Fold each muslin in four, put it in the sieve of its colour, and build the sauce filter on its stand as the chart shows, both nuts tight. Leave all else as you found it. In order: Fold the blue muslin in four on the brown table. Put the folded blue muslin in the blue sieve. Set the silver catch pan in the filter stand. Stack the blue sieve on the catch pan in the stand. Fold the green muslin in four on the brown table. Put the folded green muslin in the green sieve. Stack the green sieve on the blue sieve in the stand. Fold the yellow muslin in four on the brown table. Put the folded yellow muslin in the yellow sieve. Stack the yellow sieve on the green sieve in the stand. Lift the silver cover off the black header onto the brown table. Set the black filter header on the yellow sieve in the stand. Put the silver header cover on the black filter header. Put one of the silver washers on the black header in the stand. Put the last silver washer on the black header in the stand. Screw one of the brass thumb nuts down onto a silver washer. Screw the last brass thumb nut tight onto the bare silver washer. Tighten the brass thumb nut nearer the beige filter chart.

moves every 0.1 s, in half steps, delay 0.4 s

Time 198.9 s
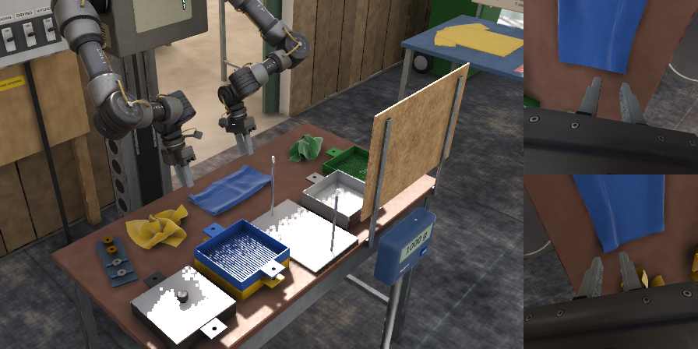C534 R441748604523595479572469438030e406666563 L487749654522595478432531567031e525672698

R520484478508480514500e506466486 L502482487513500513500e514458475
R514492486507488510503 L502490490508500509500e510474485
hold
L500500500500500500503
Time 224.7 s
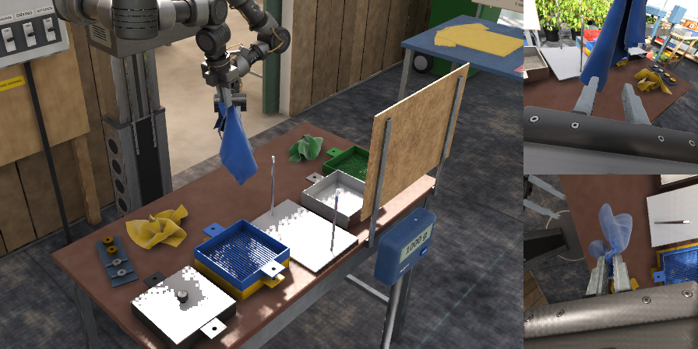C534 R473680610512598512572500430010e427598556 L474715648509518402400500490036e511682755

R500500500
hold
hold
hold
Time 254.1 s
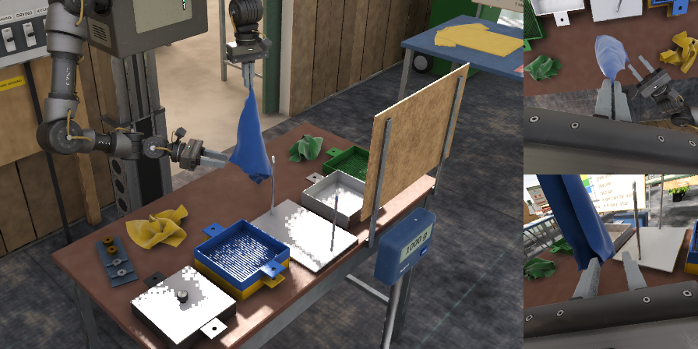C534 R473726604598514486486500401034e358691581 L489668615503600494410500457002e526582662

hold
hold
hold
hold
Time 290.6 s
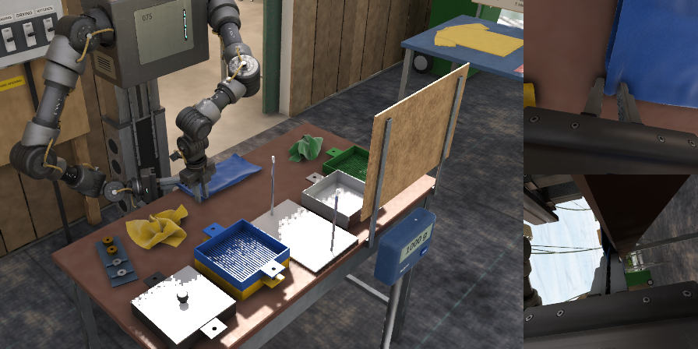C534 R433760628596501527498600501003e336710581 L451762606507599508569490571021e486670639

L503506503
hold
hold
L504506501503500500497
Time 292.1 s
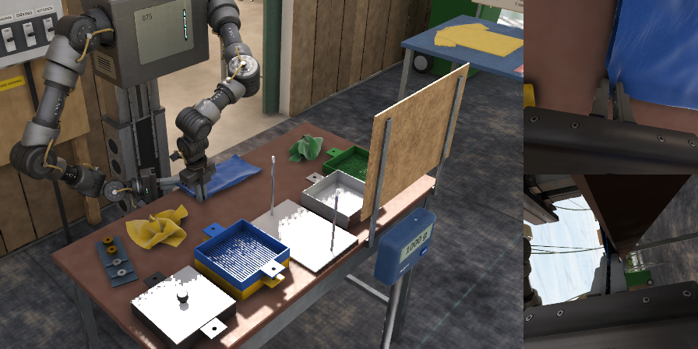C534 R433760628596501527498600501003e336710581 L451762606507599508570489571008e485670639

R504476501491500508500 L508472509500500503500e523470497
R504476501491500508500 L508472509e520474497
R504476501490500507500 L508472509500500503500e523470497
R504476501490500507500 L508474509e521472499
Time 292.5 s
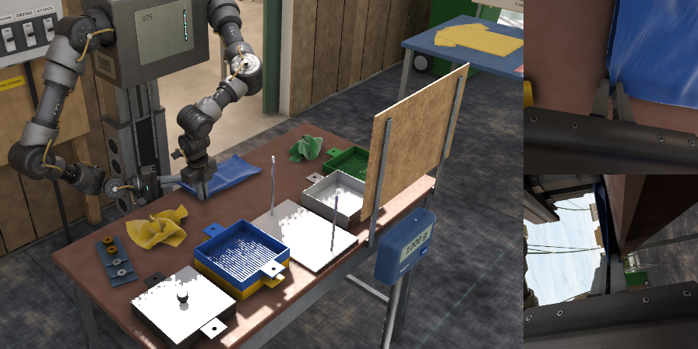C534 R433758628596504527496600497003e335709579 L453761607506599508569490572008e487669639

R504478501491500506500 L507478507501500501500e516472499
R501486501494500506500 L504484504501500501500e510478499
Le504488499
R500496500
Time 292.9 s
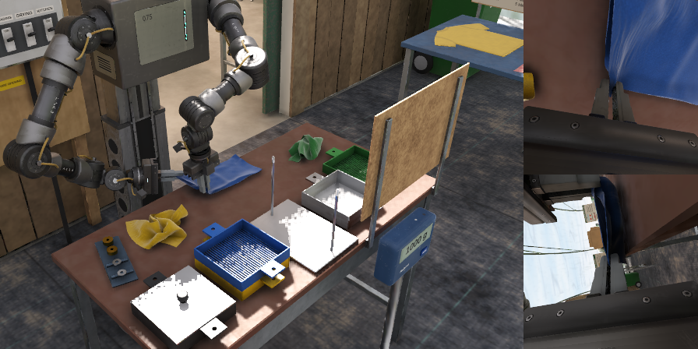C534 R434753628596511526491599491003e334706575 L454755608505600508569491571008e492663638

hold
hold
hold
R504494501497494503500 L506492503501496501500
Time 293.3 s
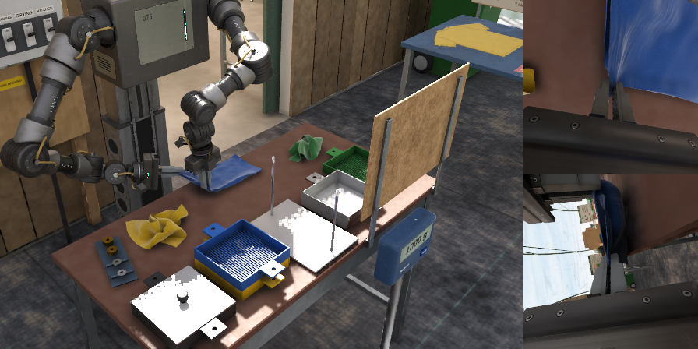C534 R434751629595515526488598487003e334704573 L455752609504600508569491572008e494659638

R508484500491490506500 L513484504501490501500e514478500
R514472495487482510500 L524474507503484500500e524460502
R517466492484478513500 L531466509503480500500e524454499
R519462490481474515500 L531462509504478501500e527452502
R520460492481474515500 L531460509504476501500e527448502
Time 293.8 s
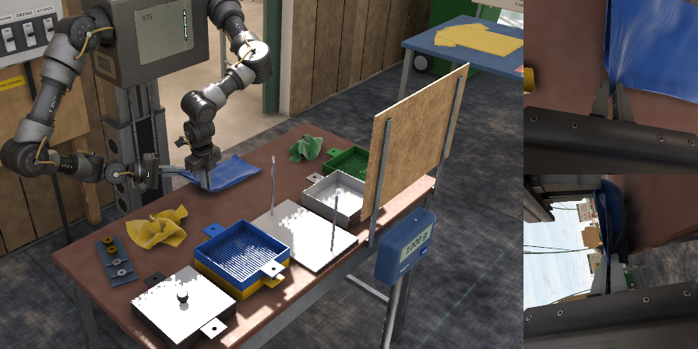C534 R435750628595516528487598486003e334703572 L455752609504600509568491573008e494659638

R518462493483474514500e536448443 L531462509506476500500e524450505
R519462490483474514500 L531462509506478500500e524458507
R520460489481474512500 L531462509504478501500e525454509
R521460488479474512500 L531462509504476501500e528456515
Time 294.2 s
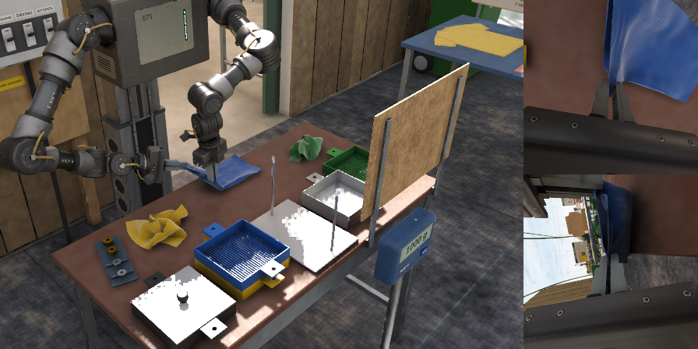C534 R438743627588528539482595473003e337695563 L461745611502599512558489581008e499650638

R523460489480474511500 L531460509501476501500e532460516
R523458489479474510500 L531460509501476501500
R524458488480472508500 L531460509501476501500
R524460488480472508500 L531462509501476501500e532466522
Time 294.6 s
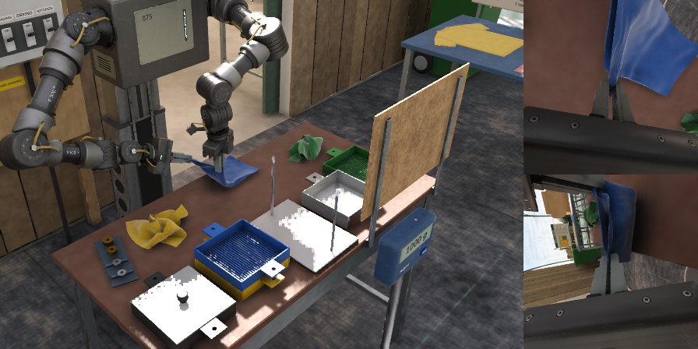C534 R442736625577541549480589458003e345685552 L467738613500599515544487589008e504641640

R526460486480474508500 L531462506501476501500e528452520
R524458485480474508500 L530460507500476500500
R523458483479474507500 L527460507500476500500
R521460482479472507500 L524460507500478503500
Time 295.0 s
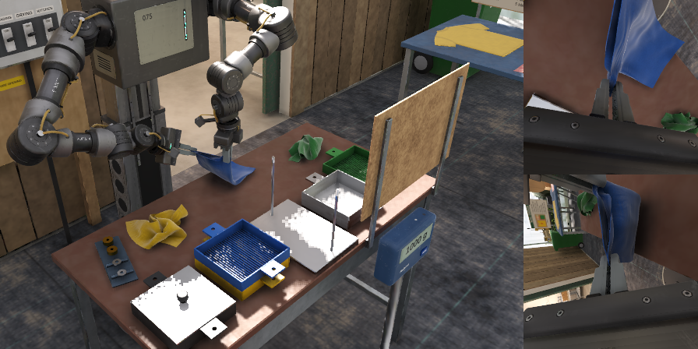C534 R446728623565552555484580443003e356674544 L473730614496599515529486595007e511634644

R519460479479474507500 L523460503499476501500
R519460476477474505500 L521460502497476500500
R519458476477474503500 L520460500497474500500
R519458479479472501500 L518460502497476500500
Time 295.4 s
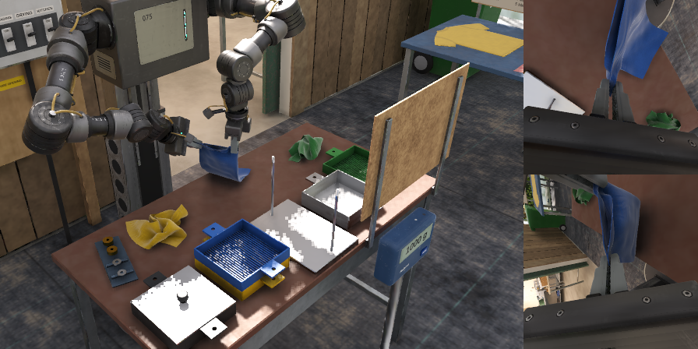C534 R451720619552563557491571430003e369661538 L479722616493599515513486598007e517627648

R519458476480474500500 L518458502496476499500
R519458476479474498500e544428505 L517458500496476499500e515462524
R519460476477474500500 L517458500496474499500e508450523
R519460476477472500500 L513460499497474500500e507454521
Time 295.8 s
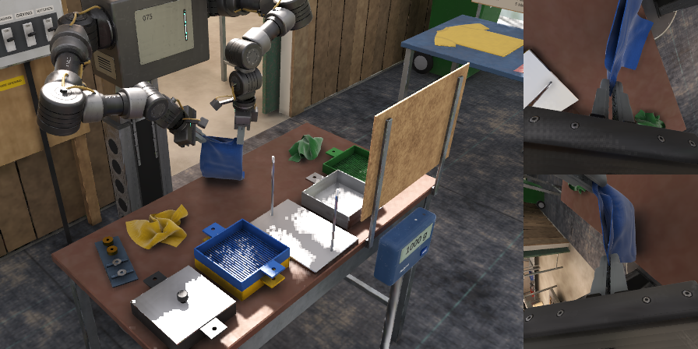C534 R455712615540573556503559420003e381647536 L483714616490599511496488599007e522622653

R517460475479472501500 L510462499497474500500e512474521
R517462475480474500500 L509462497494476500500e512480521
R517464475480474497500 L507462496496476499500
R517462475480472494500 L506460494496474499500
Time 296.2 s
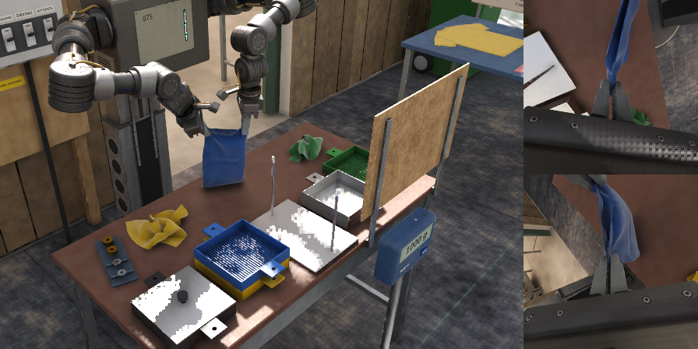C534 R458704610530581551519547414003e389633537 L486706616490599507479491597007e525615658

R516460473482472493500 L503462494496472499500
R515462472482472493500 L501464496496472499500
R515464472480472491500 L501464496497472497500
R516466473480472491500 L500464494497472497500
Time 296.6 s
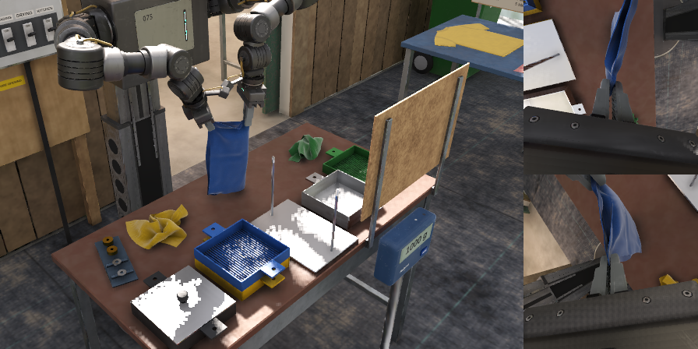C534 R462696605523587544535535413003e396622539 L488698615490599502463494593006e527610662

R516466471483472491500 L500466494494472497490e493466510
R516468471483472491500 L500468494494472497500e490458513
R515470472486470491500 L499470496497472497500e489462508
R514474475489470491500 L497474497500470500500e493478504
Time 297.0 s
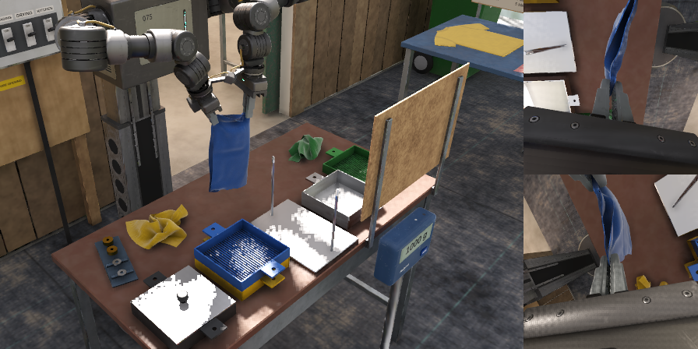C534 R465688599520591537553522418003e399612542 L488691614491600498446497584006e528606665

R517476475492468491500 L494474494500468500500
R517478475493468493500 L494476494500468500500
R517478475493468493500 L492478494500468500500
R516478476493468493500 L490480496500468500500
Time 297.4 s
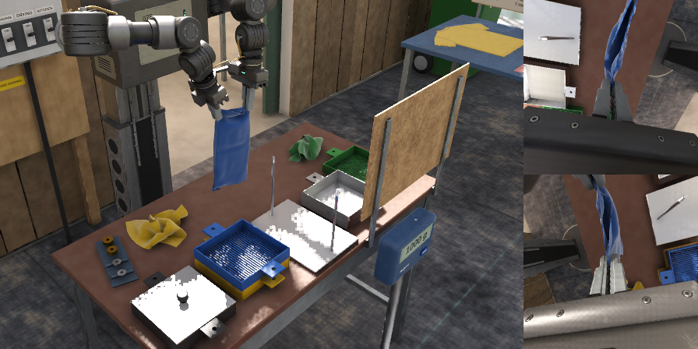C534 R468682594518593531570510429003e400605545 L488685613494600494430500572005e526599667

R513484482494472494500 L490484496500472500500e489486497
R510488487496480496500 L492488497500480500500e489482500
L496494499500488500500e492486500
hold
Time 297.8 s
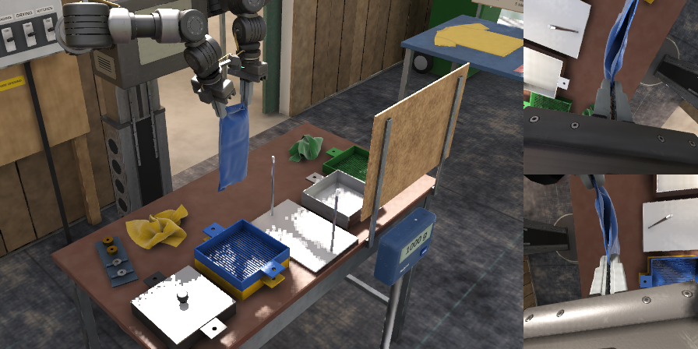C534 R471678589516594531584503445003e401601547 L487680612495600492416500555005e525597666

R500500500
hold
R500500500
hold
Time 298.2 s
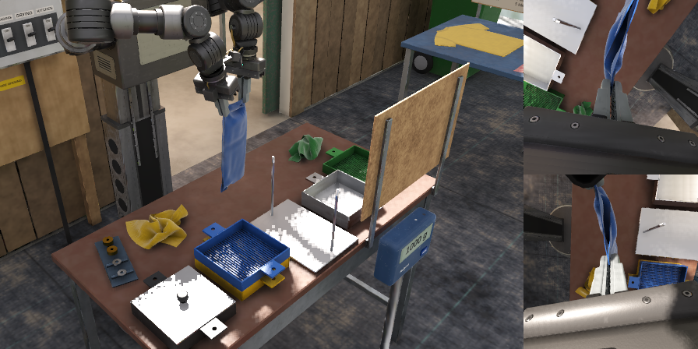C534 R473676586515594530590500455003e403599549 L486678611496600492410500544005e523594666

R500500500501498499500
hold
hold
hold
B503500496
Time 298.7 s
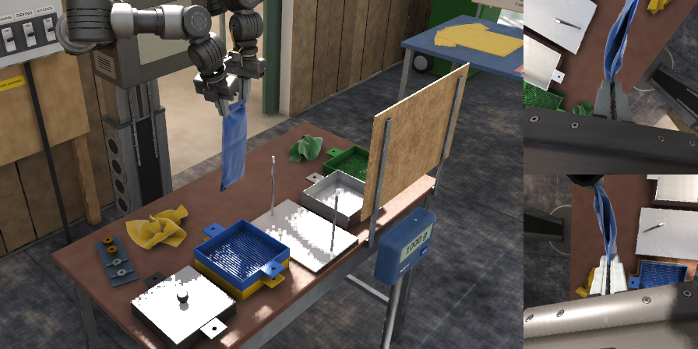C534 R473676586515594530589500455003e403599549 L486678611496600492410500544005e523594666

B510500484
B520499465
R500502494 L501502493 B530498445
R498504487 B538497432
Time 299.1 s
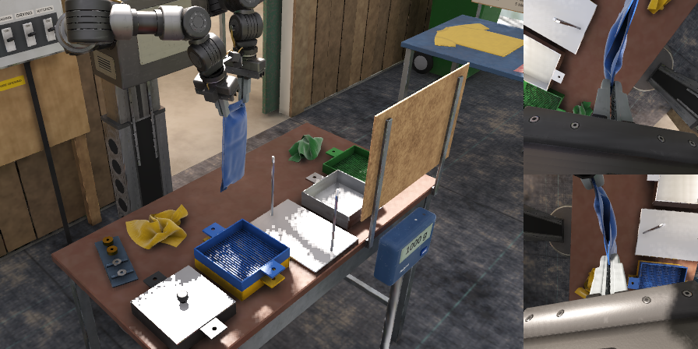C534 R473676586515594531590500456003e402599548 L486678611496600492410500544005e523594666

B541497427
R497502495500502500500 L497500495 B542497427
B538497433
L497496508498502499500 B532497443
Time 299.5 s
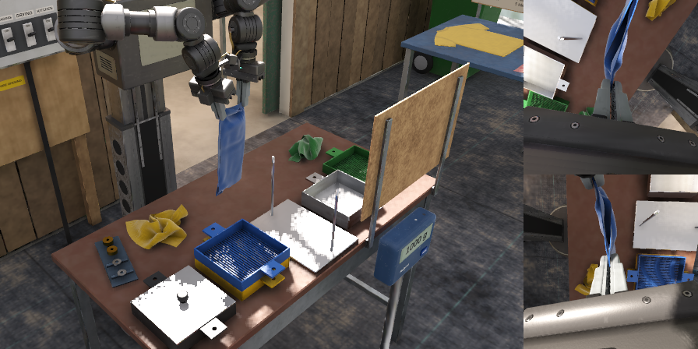C534 R470675577518594529586499449003e397599543 L485678601495600492414500551005e526594651

B522498459
L499498506 B512499480
L501498507
R505496509 L505498509
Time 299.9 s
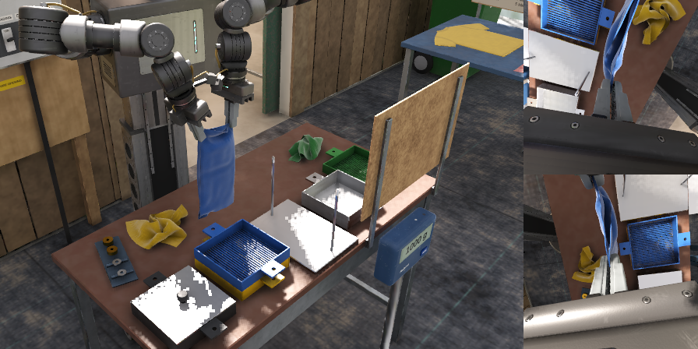C534 R458676551523594525574500433003e379599534 L477679571494600494425500566005e527594615

hold
hold
hold
hold
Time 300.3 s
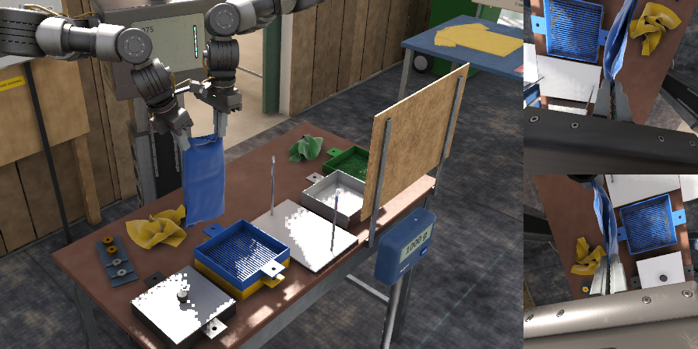C534 R451676542525594524569500427003e372599532 L471679561494600494431500573005e525594601

hold
hold
hold
hold
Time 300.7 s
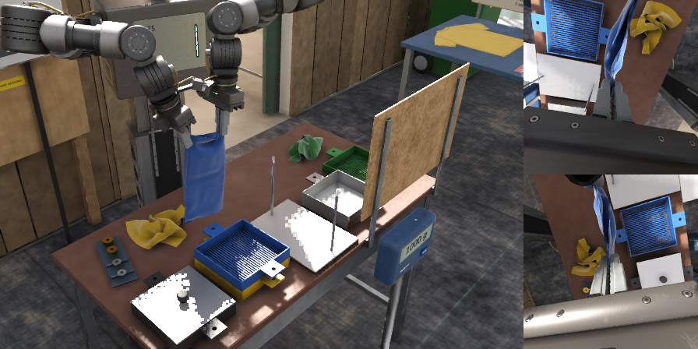C534 R452676543525594523569499428003e373599532 L473678563494600493431500572005e526594601

hold
hold
hold
hold
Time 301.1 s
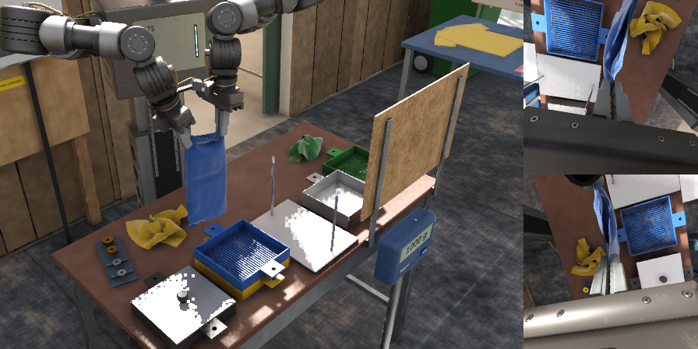C534 R452676543525594523569499428003e373599532 L472678563494600494431500572005e526594601

hold
hold
hold
hold
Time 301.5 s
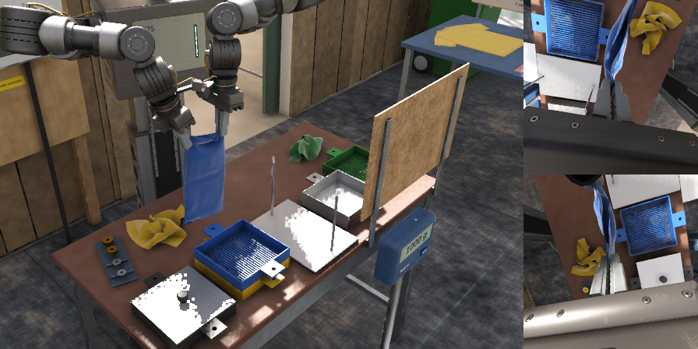C534 R452676543525594523569500428003e373599532 L472678562494600494431500572005e526594601

hold
hold
hold
hold
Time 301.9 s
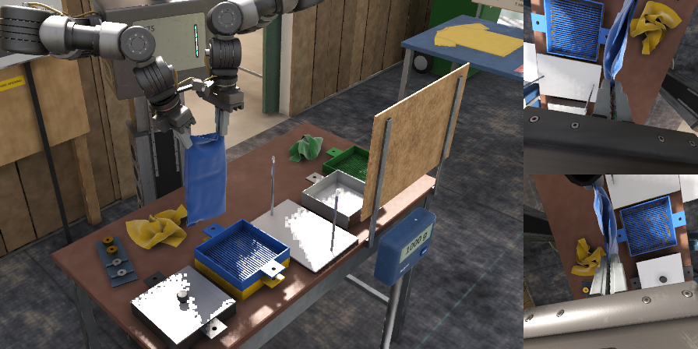C534 R452676543525594523569500428003e373599532 L472678563494600494431500572005e526594601

R507498495 L506498496
R514498489500498500500 L513498491500498500500
R522498482 L521498484
R529498476500498500500 L526498479500498500500
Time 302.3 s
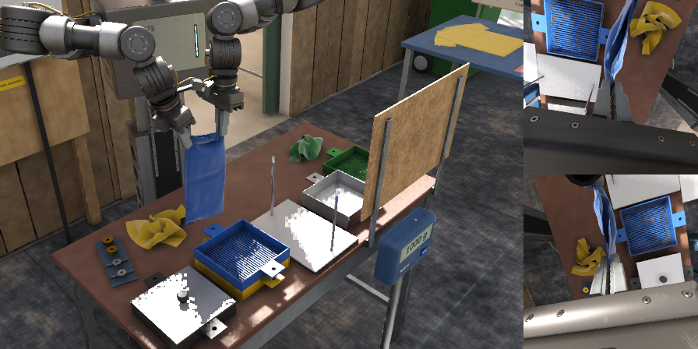C534 R452676543525594523569500428003e373599532 L472678563494600494431500572005e526594601

R530498475500498500500 L529498476500496500500
R530498475500496500500 L528500478
R527500477 L526500479500496500500
R524500478 L523500480
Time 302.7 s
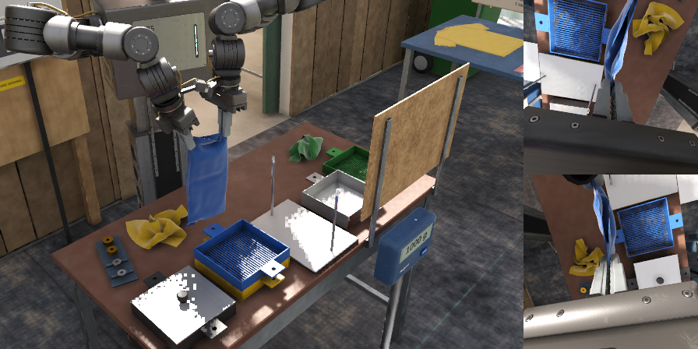C534 R455676541525594524570500428003e375599532 L475678560494600494430500572005e527594602

R523502480 L523502480
R521506479 L521506479
R520510481 L520510481
R518512482 L519512483
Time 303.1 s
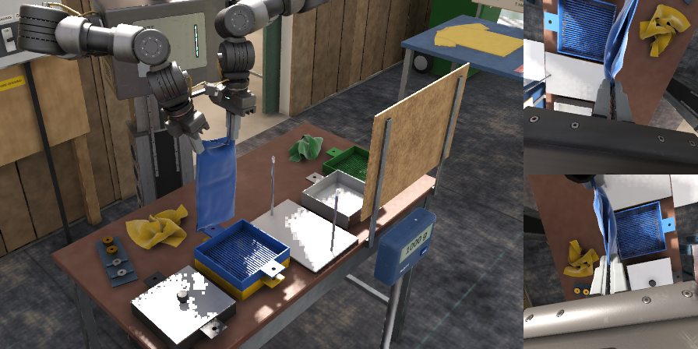C534 R461676536524594524571500430003e382599533 L481678556494600494428500570005e528595602

R515512487 L515514487
R511514492 L509514491
R504516495 L504516495
R502520496 L504520497
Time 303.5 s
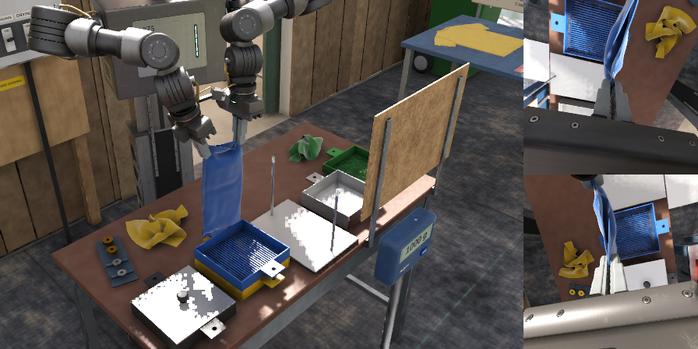C534 R465677532524594524571500430003e387600533 L485679552494600494428500570005e529596602

R501526498 L501526498
R503528499 L501528498
R503526499 L503524499
R501518498 L502518501
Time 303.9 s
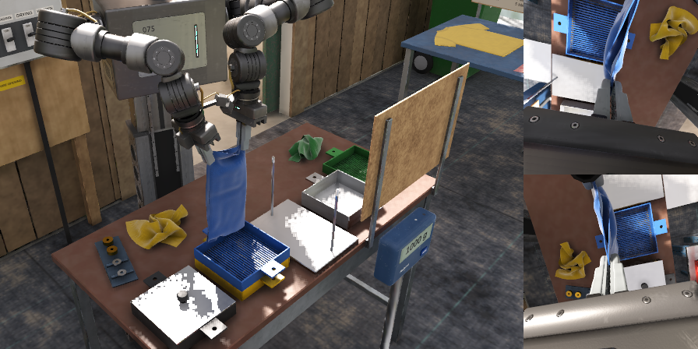C534 R467680530524594524571500430003e390602533 L487682550494600494428500570005e529598601

R500510500 L500510500
hold
L500500500
hold
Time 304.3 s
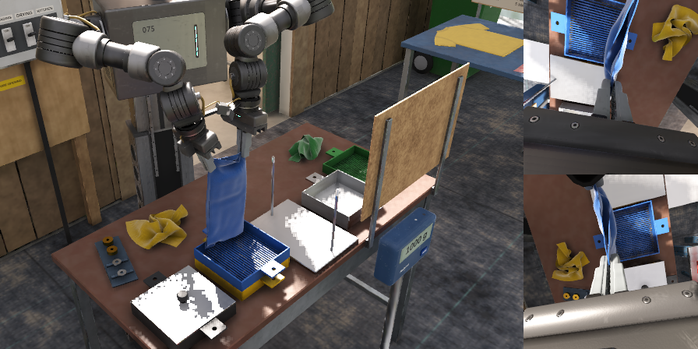C534 R468685530524594524571500430003e391605532 L487687550494600494428500570005e530602600

hold
hold
hold
hold
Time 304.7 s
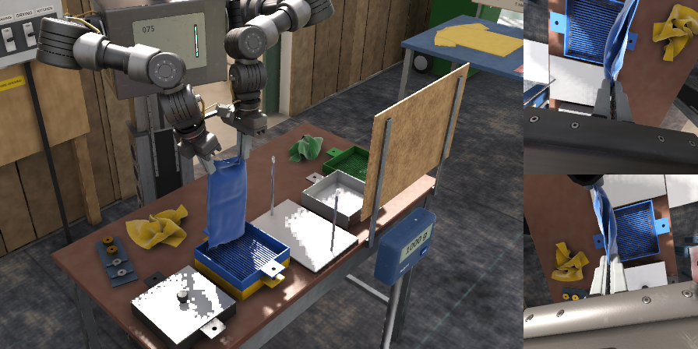C534 R467686530524594524571500430003e391606532 L487688550494600494428500570005e530603599

hold
hold
R501504498500498500500 L503504499
R504508497 L504508497e498498499
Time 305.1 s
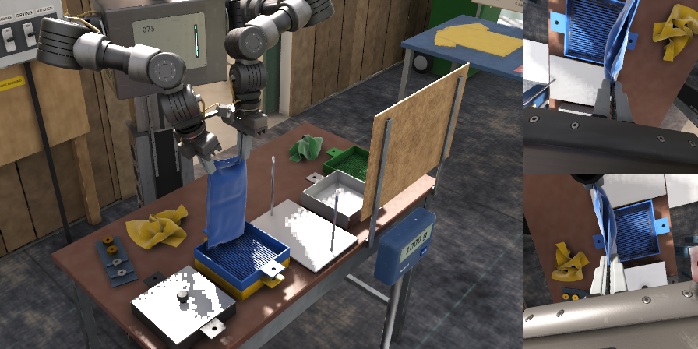C534 R468686530524594524571500430003e391606532 L487688550494600494428500570005e530603599

R508516493 L509516495
R512518490 L512518490
R512522488 L515524487
R514524485 L516524486
R517528484 L516528486
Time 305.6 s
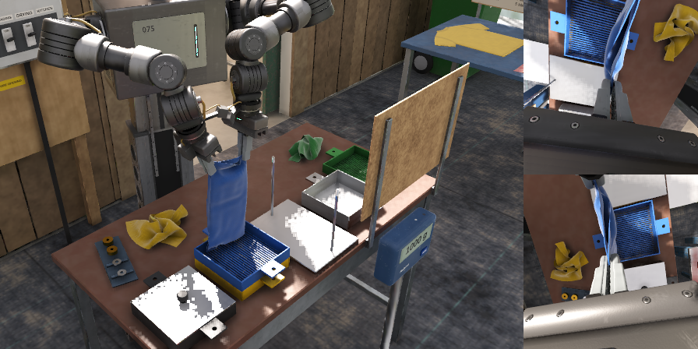C534 R468687530524594525572500431003e392607532 L488689550494600494428500570005e530603599

R518528482 L517528484
R518528482 L519530483
R519530483498500499500 L520530481499500497500
R521532479495500496500 L521530479495500496500
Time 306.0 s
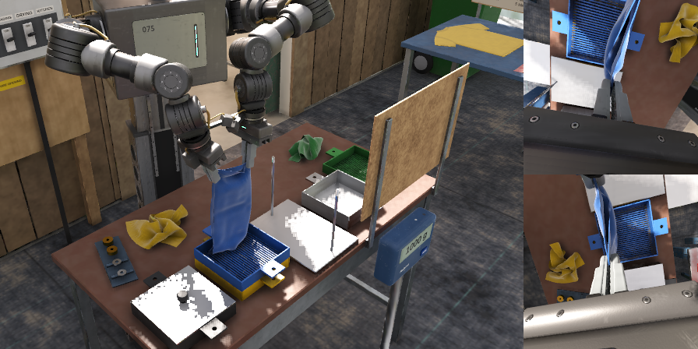C534 R471691527524594525572500431003e395610532 L490694547494600494428500570005e530605598

R521534479494500495500 L521532479494500495500
R522532477494500495500 L523534480494500495500
R522532477494500495500 L522534477495500493500
R524534478495500493500 L524534478495500493500
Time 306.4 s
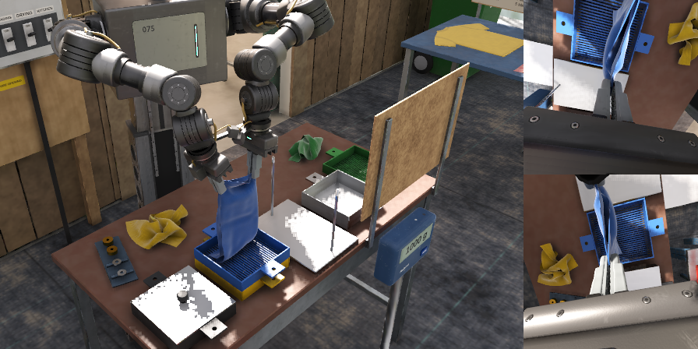C534 R474697523524594524572500431003e401614533 L494700543494600494428501570005e530610597

R522534477493500492500 L524534478493500492500
R522534477493502492500 L522532477493500492500
R523532476493502492500 L522532477493500492500
R524534478493500492500 L524532478493500492500
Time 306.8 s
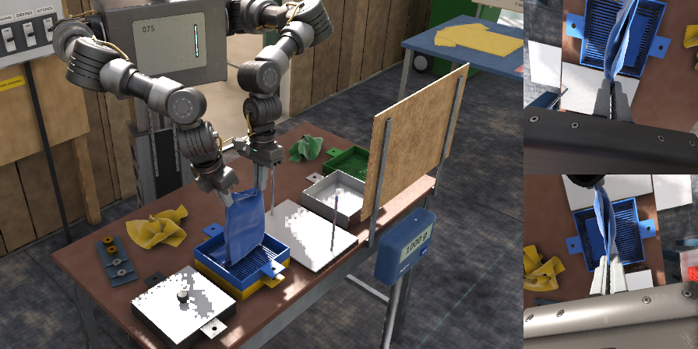C534 R479704519527594521572494431003e405619534 L498707539498599490428506570005e530614595

R522532477491500491500 L524532478492500494500e495520493
R521532479493500492500 L523534480492500494500e495516496
R520532481493500492500 L520534481493500492500e494520495
R518534482492500494500 L518532482493500492500e495522496
